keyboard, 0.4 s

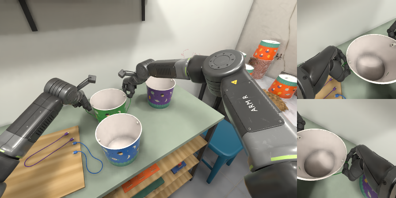R -107 445 602, -19 98 -11, -53 -1 85, 0, tips 18 35 106, 19 56 109, 7 45 62, -10 43 56, -22 42 51. L -270 442 505, 26 95 17, 53 0 -85, 0, tips 18 -36 106, 19 -56 108, 6 -45 63, -10 -43 56, -22 -42 51. Base. Camera 567, 1 61 79, 100 -1 0

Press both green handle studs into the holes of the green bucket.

R> x1 L> f3 w2
